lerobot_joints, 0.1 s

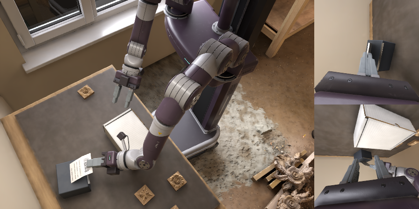R joints -33 9 64 79 -18 -18 12, 466 101 196, 53 46 -72, -65 76 0, 43. L joints 24 61 23 68 -67 -52 125, 661 279 158, 80 -44 -40, -41 9 -91, 0. Torso joints 790. Base. Camera 627 662 1115, -27 -45 -85, -90 44 4
{"right_j1.pos": -33.2, "right_j2.pos": 9.1, "right_j3.pos": 64.4, "right_j4.pos": 79.1, "right_j5.pos": -17.6, "right_j6.pos": -17.5, "right_j7.pos": 11.6, "right_grip.pos": 46, "left_j1.pos": 24.0, "left_j2.pos": 61.2, "left_j3.pos": 22.6, "left_j4.pos": 68.0, "left_j5.pos": -67.4, "left_j6.pos": -51.7, "left_j7.pos": 125.2, "left_grip.pos": 0, "t1.pos": 789.8, "forward.pos": 0.0, "left.pos": 0.0, "turn_left.pos": 0.0}

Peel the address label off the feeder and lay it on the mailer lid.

{"right_j1.pos": -33.2, "right_j2.pos": 9.1, "right_j3.pos": 64.4, "right_j4.pos": 79.0, "right_j5.pos": -17.6, "right_j6.pos": -17.5, "right_j7.pos": 11.6, "right_grip.pos": 46, "left_j1.pos": 26.6, "left_j2.pos": 60.0, "left_j3.pos": 21.2, "left_j4.pos": 69.6, "left_j5.pos": -78.5, "left_j6.pos": -57.1, "left_j7.pos": 128.5, "left_grip.pos": 0, "t1.pos": 789.7, "forward.pos": -0.1, "left.pos": 0.0, "turn_left.pos": 0.0}
